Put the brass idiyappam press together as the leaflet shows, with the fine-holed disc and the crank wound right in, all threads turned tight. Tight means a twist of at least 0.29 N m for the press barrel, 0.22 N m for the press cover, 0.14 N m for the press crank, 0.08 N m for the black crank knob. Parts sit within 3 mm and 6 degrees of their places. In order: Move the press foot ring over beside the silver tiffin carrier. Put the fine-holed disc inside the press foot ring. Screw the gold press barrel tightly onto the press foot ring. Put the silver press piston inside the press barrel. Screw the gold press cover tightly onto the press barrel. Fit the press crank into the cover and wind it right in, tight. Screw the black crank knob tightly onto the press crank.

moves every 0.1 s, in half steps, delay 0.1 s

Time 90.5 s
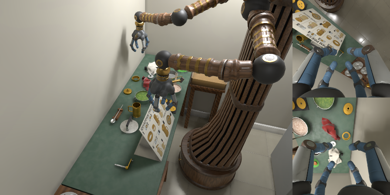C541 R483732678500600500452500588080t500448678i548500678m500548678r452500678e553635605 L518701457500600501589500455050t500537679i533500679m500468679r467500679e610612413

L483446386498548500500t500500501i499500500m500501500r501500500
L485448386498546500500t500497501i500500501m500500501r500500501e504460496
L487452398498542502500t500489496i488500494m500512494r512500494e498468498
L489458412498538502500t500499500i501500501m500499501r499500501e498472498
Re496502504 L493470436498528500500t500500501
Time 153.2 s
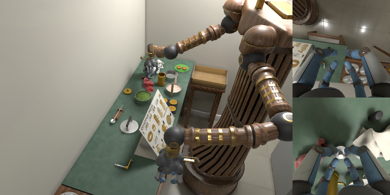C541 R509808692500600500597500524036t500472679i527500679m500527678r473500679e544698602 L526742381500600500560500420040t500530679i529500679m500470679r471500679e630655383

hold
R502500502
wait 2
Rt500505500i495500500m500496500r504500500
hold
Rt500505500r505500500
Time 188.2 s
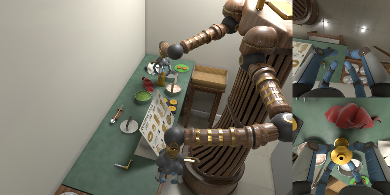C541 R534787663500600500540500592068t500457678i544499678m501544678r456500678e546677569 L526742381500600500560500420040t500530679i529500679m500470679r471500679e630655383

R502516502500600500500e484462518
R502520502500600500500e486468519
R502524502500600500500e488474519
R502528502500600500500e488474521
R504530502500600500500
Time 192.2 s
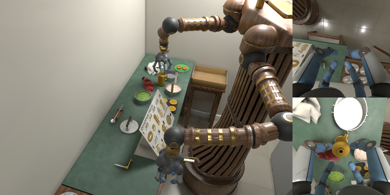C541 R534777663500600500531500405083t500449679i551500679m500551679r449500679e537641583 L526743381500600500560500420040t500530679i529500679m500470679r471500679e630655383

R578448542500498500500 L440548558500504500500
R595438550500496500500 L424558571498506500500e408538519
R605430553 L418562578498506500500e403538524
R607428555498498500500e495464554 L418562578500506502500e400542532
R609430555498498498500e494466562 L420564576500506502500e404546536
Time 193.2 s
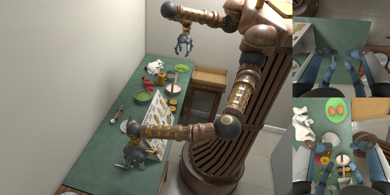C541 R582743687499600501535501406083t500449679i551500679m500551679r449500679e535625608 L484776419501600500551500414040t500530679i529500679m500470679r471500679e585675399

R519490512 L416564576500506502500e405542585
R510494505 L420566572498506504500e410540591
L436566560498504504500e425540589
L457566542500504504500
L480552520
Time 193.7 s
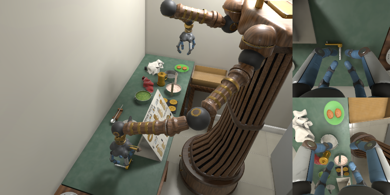C541 R586741689500600500535500406083t500449679i551500679m500551679r449500679e535623613 L463795437501600500547500412040t500530679i529500679m500470679r471500679e561686421

L495534506
L502516498
L502506500
hold
hold
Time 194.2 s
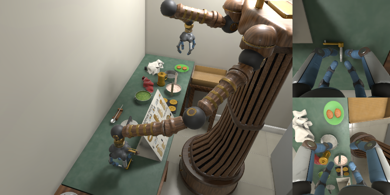C541 R586741689500600500535500406083t500449679i551500679m500551679r449500679e535623613 L461802439500600500546500411040t500530679i529500679m500470679r471500679e558691428

hold
hold
R504500502
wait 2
R504500504 L504496500
hold
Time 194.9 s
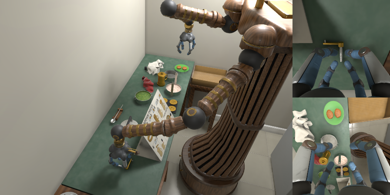C541 R586741689500600500535500406083t500449679i551500679m500551679r449500679e535624613 L461802438500600500546500411040t500530679i529500679m500470679r471500679e558691428

hold
hold
L498524502500496500500e483524524
L494548503500494500500
L497548506
R502500502 L500530502498498500500
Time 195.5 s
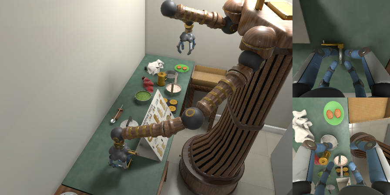C541 R586741689500600500535500406083t500449679i551500679m500551679r449500679e536624613 L460808439500600501548500412040t500530679i529500679m500470679r471500679e556696431

L504518500
L504506502
hold
hold
hold
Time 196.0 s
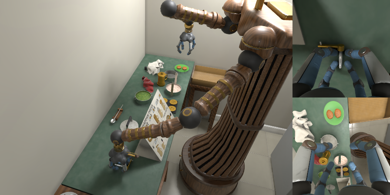C541 R586741689500600500535500406083t500449679i551500679m500551679r449500679e536624613 L460813439500600500549500413040t500530679i529500679m500470679r471500679e555698435

hold
Lt500494500i495500500m500505500r505500500
hold
Lt500494500i494500500m500505500r506500500
Lt500494500i494500500m500506500r506500500
Lt500494500i494500500m500505500r506500500
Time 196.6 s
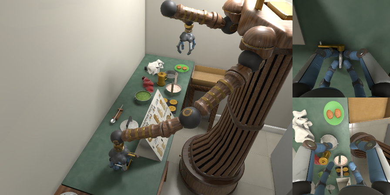C541 R586741689500600500535500406083t500449679i551500679m500551679r449500679e536624613 L460813439500600500549500413029t500524679i525500679m500475679r476500679e555698435

Lt500494500i494500500m500506500r506500500
Lt500494499i494500499m500506499r506500499
Lt500498499i499500499m500506499r506500499
L504498502m500501499r506500499
Lt500494497i491501496m500507497r506500497
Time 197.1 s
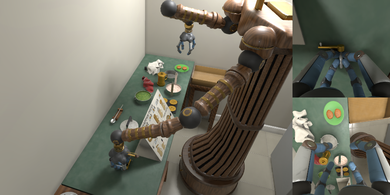C541 R586741689500600500535500406083t500449679i551500679m500551679r449500679e536624613 L460813438500600500549500413017t500518680i520499680m500481679r483500679e555698435

Lt500486493i480501489m499517490r516499490
Lt500480488i470501482m499527483r525499482
Lt500480488i471503482m498526483r525498483
Li478505486m497523485r522497485
Li478506486r522496485
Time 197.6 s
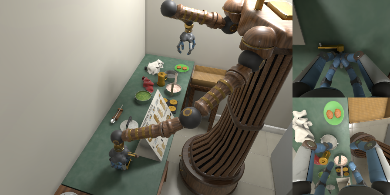C541 R586741689500600500535500406083t500449679i551500679m500551679r449500679e536624613 L460813438500600500549500413008t500513678i513497676m502486677r488502677e555698435

hold
Li478507486m497523484
L502484502
L502460502
L502432500i477508485m496524484r522494484
L504408500e506454462
L506386501t500484490i477509485m495524484e506440458
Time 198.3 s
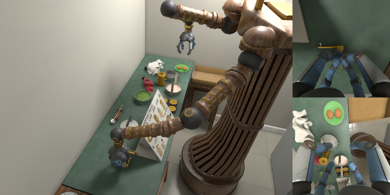C541 R586741689500600500535500406083t500449679i551500679m500551679r449500679e536624613 L460806439500600499549499413007t500512677i513497677m502486677r488502676e557695430

L508370501e508434459
L514362497502490500500i478510485r522493485e513432455
L527360495502470498500e521434454
L537362490502452498500e529436453
L548368487502442498500i478511485m494524484r522492485e537442454
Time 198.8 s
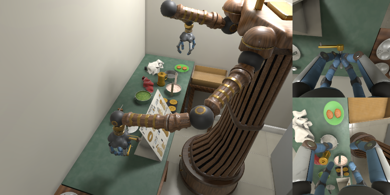C541 R586741689500600500535500406083t500449679i551500679m500551679r449500679e536624613 L462776438499600499554500416007t500512677i513497677m502486677r488502676e563677415

L554376487502438498500e539448458
L550388487500442498500i478512485e532450467
L539412490500456498500i478513485m493524484r522491485e522460478
L526440497502470498500e511476489
L514466499502482498500e500486498
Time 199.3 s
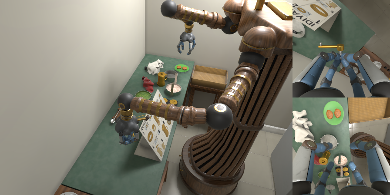C541 R586741689500600500535500406083t500449679i551500679m500551679r449500679e536624613 L475742434499600499590501456007t500512677i513497677m502486677r488502676e575662402

L508484501500492498500i478514485r522490484
L504490500
hold
Lt501484490i478515485m492524484r522489484
hold
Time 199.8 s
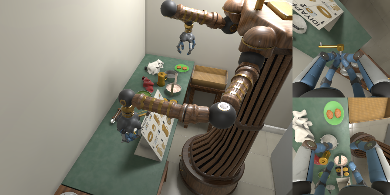C541 R586741689500600500535500406083t500449679i551500679m500551679r449500679e536624613 L477737433500600499593500464007t500512677i513497677m502486677r488502676e577660401

hold
Li478516484m491524483r523488483
hold
L502498504
Lt501484489i478517484r523487483
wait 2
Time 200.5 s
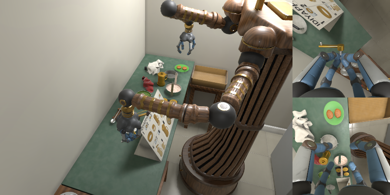C541 R586741689500600500535500406083t500449679i551500679m500551679r449500679e536624613 L477737434500600499593500464007t500512677i513497677m502486677r488502676e576660401

Lt501485490m490524482r523486483 B498496501
Lt500485490i476502483m498524483r523498484 B492486503
B484473506
L509490511500500500500 B478462509
B475456510
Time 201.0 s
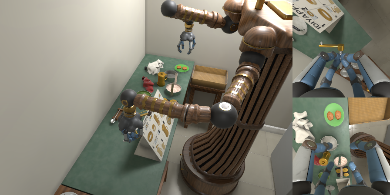C541 R588741693501600501536500407083t500449679i551500679m500551679r449500679e539624618 L480739436500600500594500465005t500511676i513497677m503486677r488502676e582660406

B476458509
B481466507
B489480505
L492510487
hold
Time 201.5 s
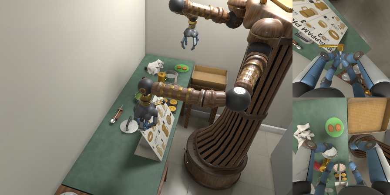C541 R598742713500600499539499408083t500449679i551500679m500551679r449500679e549624632 L498736453500600499595500468005t500511676i513497677m503486677r488502676e598660423

hold
hold
hold
hold
hold
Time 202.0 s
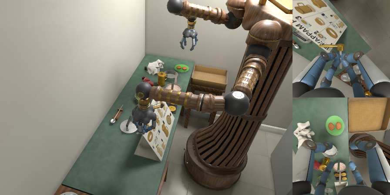C541 R595741709500600500539500408083t500449679i551500679m500551679r449500679e548624632 L497738450500600500595500468005t500511676i513497677m503486677r488502676e598660422

hold
hold
hold
L506476515500490500500
L511456538500480500500
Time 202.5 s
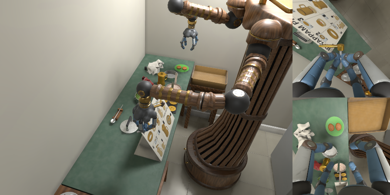C541 R596741710500600500539500408083t500449679i551500679m500551679r449500679e549624632 L497738451500600500595500468005t500511676i513497677m503486677r488502676e598660422

L519462580500474498500e480486511
L523484619503470496500e469500520
L525496635507472491500e455512530
L523500635514476484500e448520537
L523502635519480480500e448528541
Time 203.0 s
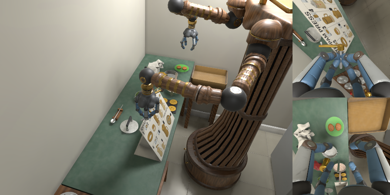C541 R596741711500600500539500408083t500449679i551500679m500551679r449500679e549624632 L501731474503600502600497491005t500511676i513497677m503486677r488502676e593658425

L525502633521482479500e449534543
L527504633521482479500t500485491i476504483m497524484e453538544
L527504635523484481500e455538544
L525504635523484483500e459542545
L525506635522484485500e463548545
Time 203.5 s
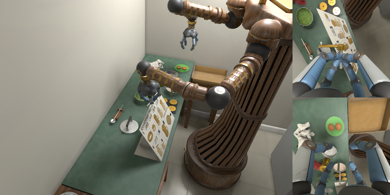C541 R596741710500600500539500408083t500449679i551500679m500551679r449500679e548624632 L508733510519596522598479507005t500511676i513497677m503486677r488502676e581666435

L525508635522486485500e467550546
L525510633522486487500e469552548
L525510633522484487500e473554549
L525512633524484487500e477556549
L527512633524486489500e481558550
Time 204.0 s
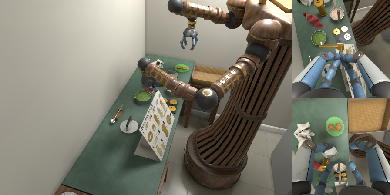C541 R596741711500600500539500408083t500449679i551500679m500551679r449500679e549624632 L515735548527587542592464515005t500511676i513497677m503486677r488502676e573678447

L527514633523486491500e484562552
L525516633523484491500e486562555
L525518633524484489500e490564557
L525522633525484492500e496568558
L526524631525484492500e502572559
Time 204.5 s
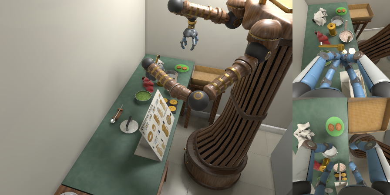C541 R596741711500600500539500408083t500449679i551500679m500551679r449500679e549624632 L521739585528573562585451519005t500511676i513497677m503486677r488502676e568693461

L528524631527482492500e507574562
L526528631529482494500e515578563
L526532629529480496500e523584566
L526536627531480494500e532588571
L524542627533478495500e544594575
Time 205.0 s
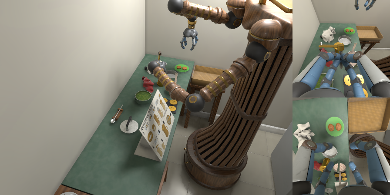C541 R596741711500600500539500408083t500449679i551500679m500551679r449500679e549624632 L528745621522554581578440519005t500511676i513497677m502486677r488502676e570712477

L525550623535476497500e553596578
L523554604537478497500e564592574
L518556585536480499500e576590574
L512558568535482499500e582584578
L511562552533486499500i475505483r523497484e585576581
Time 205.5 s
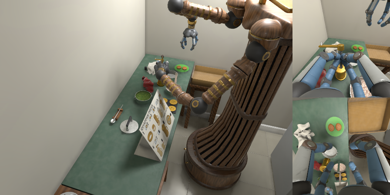C541 R596741711500600500539500408083t500449679i551500679m500551679r449500679e549624632 L533757653508525597572431511005t500511676i513497677m502486677r488502676e585736497

L506560531526488502500e576560574
L504550513e551538550
L502532500
L503514496
L501504496
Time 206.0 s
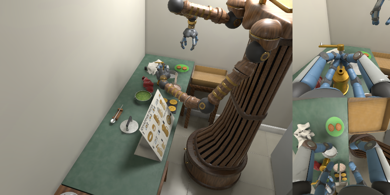C541 R596741711500600500539500408083t500449679i551500679m500551679r449500679e549624632 L534770661501507600571429504005t500511676i513497677m502486677r488502677e600749512

hold
hold
hold
hold
L503498496
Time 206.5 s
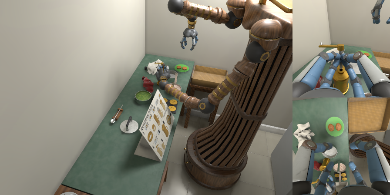C541 R596741711500600500539500408083t500449679i551500679m500551679r449500679e549624632 L534771661501507600571430505005t500511676i513497677m502486677r488502677e601749512

L505498495
L505498495
hold
Li475506483r523496484
hold
L503498496502500500500
L501500494510500499500
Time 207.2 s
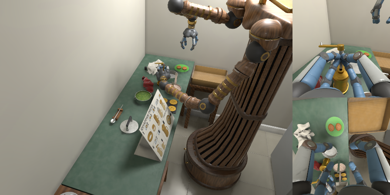C541 R596741711500600500539500408083t500449679i551500679m500551679r449500679e549624632 L534771661501507600571430505005t500511676i513497677m502486677r488502676e601749512

L501504492520500501500
L503506492516500502500
L503508494
L501508496502500500500
L502510498
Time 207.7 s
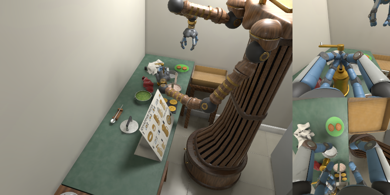C541 R596741711500600500539500408083t500449679i551500679m500551679r449500679e549624632 L534772660501498600571430498005t500511676i513497677m502486677r488502677e605752516

L502510498
L504506499
L502504498
L502502498
L502502498i476503483r523498484
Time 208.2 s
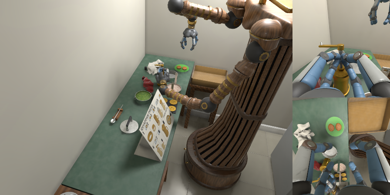C541 R596741711500600500539500408083t500449679i551500679m500551679r449500679e549624632 L534775660501497600571430497005t500511676i513497677m503486677r488502676e605752518

L502500498
hold
hold
L500500500500508500500
L498500500500516500500
L498500500498520500500
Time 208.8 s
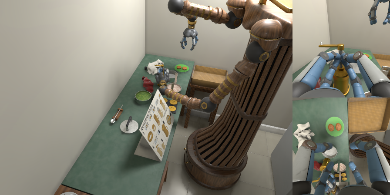C541 R596741711500600500539500408083t500449679i551500679m500551679r449500679e548624632 L534775659503496600571430495005t500511676i514497677m503486677r488502676e604751518

L496500499498522500500
L498500500498522500500
L498498500498518500500
L500494500498510500500
L502490500
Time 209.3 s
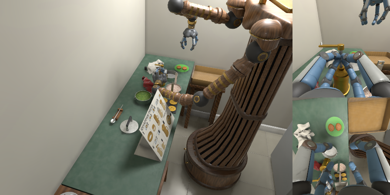C541 R596741711500600500539500408083t500449679i551500679m500551679r449500679e549624632 L533776659522496598569430482005t500511676i514497677m503487677r488502676e591743524

hold
hold
hold
L503496496
hold
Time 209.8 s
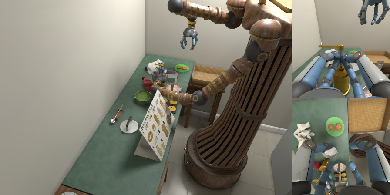C541 R596741711500600500539500408083t500449679i551500679m500551679r449500679e549624632 L533775660523498597569430482005t500510676i513496677m503486677r488501676e590743524

hold
L504496499
Lt500487491i477503484m497522485r521499485
Lt500496496i488503491m497512492r511499492
Lt500507501i502503499m497498499r496499500
L502496498t500513503i510503502m497490502r488498502
Lt500514504i511504503m497489503r487498503
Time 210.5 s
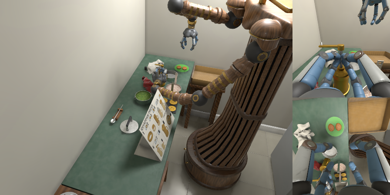C541 R596741711500600500539500408083t500449679i551500679m500551679r449500679e549624632 L533775659523497597569430482009t500513676i514497676m502485676r486502676e590743524

Lt500512503i511503503m498489503r488498503
Lt500503501i505501501m499495502r495500502
Li501500500m500499500r500500501
L501498492t500497500i499499500m501502500r502500500
L499498482
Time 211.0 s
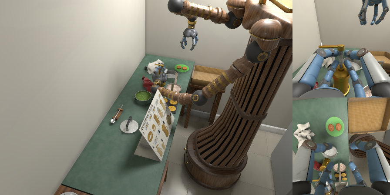C541 R596741711500600500539500408083t500449679i551500679m500551679r449500679e549624632 L533775660523497597569430482031t500525679i525501679m500475679r475500680e590742524

L500498470500496500500
L506496460500484500500
L508490457498474502500
L507476467481480503500
L503466478463492503500e486488429
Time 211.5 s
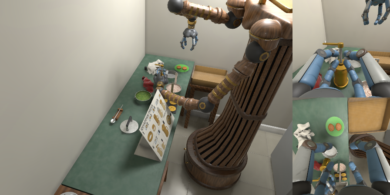C541 R596741711500600500539500408083t500449679i551500679m500551679r449500679e549624632 L533774651510500599571430493027t500523679i524500679m500476679r476500679e601749515

L500466484455498504500e440456427
L500468488453500503500e416436435
L499466492453500503500e413432461
L501464496453502503500e424440491
L499458504447502503500e426444526
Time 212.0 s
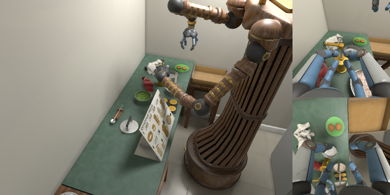C541 R596741711500600500539500408083t500449679i551500679m500551679r449500679e549624632 L532767648507541591573436523027t500523679i524500679m500476679r476500679e588739498

L494450511441500504500e418438561
L488450516437498505500e415424587
L485460522439500505500e407402598
L486468524441500506500
L484476526441500506500
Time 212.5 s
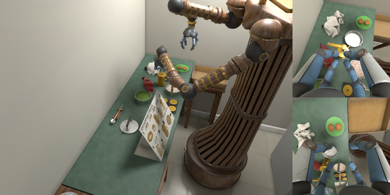C541 R596741711500600500539500408083t500449679i551500679m500551679r449500679e549624632 L530758650505580560575457550027t500523679i524500679m500476679r476500679e567720513

L484482526441500506500
L484488528443500506500
L486492524451500505500e491408634
L491494517461500503500e502420611
L495496507475500503500e506446574
